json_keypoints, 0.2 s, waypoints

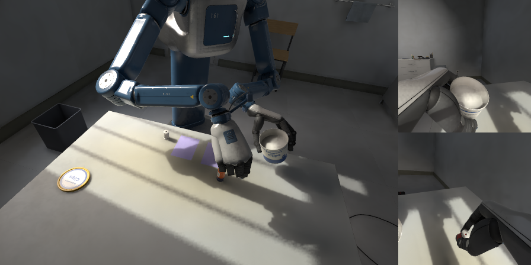R 798 -279 147, 7 23 -97, 97 -25 1, 2, tips 21 49 177, 22 83 179, 10 64 91, -15 60 82, -31 58 74. L 747 -65 123, 66 -20 -72, -59 -73 -34, 96, tips 20 -14 177, 29 -132 179, 5 -129 178, -17 -129 173, -39 -131 153. Camera 1119 -658 717, -64 40 -66, 48 88 6
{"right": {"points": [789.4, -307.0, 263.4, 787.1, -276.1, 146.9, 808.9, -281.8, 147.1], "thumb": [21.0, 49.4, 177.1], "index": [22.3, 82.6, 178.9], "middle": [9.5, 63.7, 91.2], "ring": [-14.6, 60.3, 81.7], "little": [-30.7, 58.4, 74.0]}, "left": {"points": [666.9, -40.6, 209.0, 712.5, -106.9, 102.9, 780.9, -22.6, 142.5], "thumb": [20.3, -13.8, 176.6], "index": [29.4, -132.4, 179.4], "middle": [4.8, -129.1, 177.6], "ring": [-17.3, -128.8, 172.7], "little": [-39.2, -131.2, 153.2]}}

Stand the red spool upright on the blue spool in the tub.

{"right": {"points": [698.8, -270.9, 319.0, 706.6, -200.7, 221.5, 725.9, -205.8, 221.4], "thumb": [21.3, 57.6, 175.1], "index": [23.4, 73.8, 176.8], "middle": [9.5, 63.7, 91.0], "ring": [-14.9, 60.7, 81.4], "little": [-29.3, 57.4, 74.8]}, "left": {"points": [641.6, -72.6, 236.5, 703.6, -88.3, 123.0, 757.6, -35.6, 190.4], "thumb": [24.2, -40.8, 173.6], "index": [29.9, -128.7, 180.0], "middle": [5.7, -113.5, 176.5], "ring": [-17.4, -128.6, 172.7], "little": [-39.1, -131.5, 154.0]}}
